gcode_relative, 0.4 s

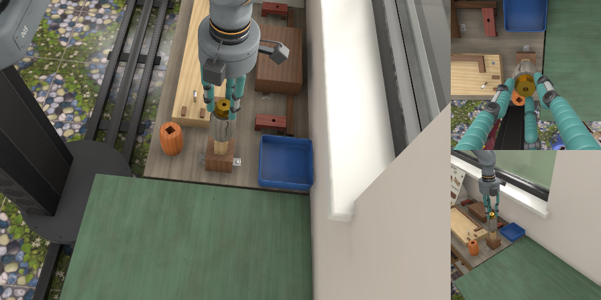R 554 -84 251, 1 0 -100, 68 -73 0, 40. Base. Camera 564 -538 872, 0 49 -87, 99 9 5

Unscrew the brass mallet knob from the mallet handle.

G91 G1 X0.0 Y0.0 Z0.0 A0.0 B0.1 C-30.6 S0.0
